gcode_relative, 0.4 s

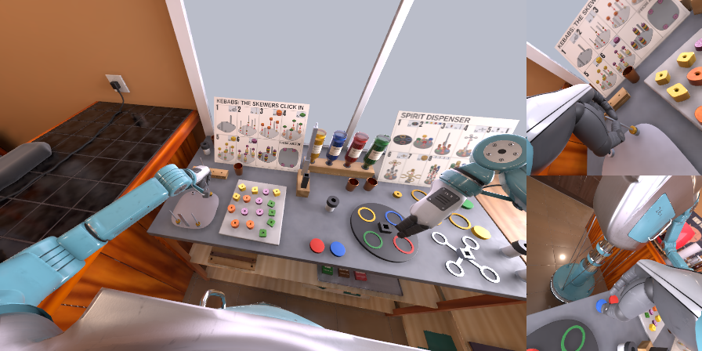R 347 -313 202, 0 0 -100, -59 81 0, 10, tips 15 29 124, 16 65 125, 6 44 74. L 502 297 67, 10 5 -99, -99 0 -10, 0, tips 18 -36 106, 19 -54 108, 6 -45 62. Base. Head 9 49. Camera 111 12 620, 65 10 -75, 15 -99 0

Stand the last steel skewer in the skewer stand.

T1 G91 G1 X0.0 Y0.0 Z0.0 A0.0 B0.0 C0.0 S10.4
T2 G91 G1 X7.4 Y4.1 Z41.2 A0.0 B0.0 C0.0 S7.4
T2 M100 (thumb) -0.1 4.2 0.0
T2 M100 (index) -1.0 -7.3 0.0
T2 M100 (middle) 0.0 0.2 7.1
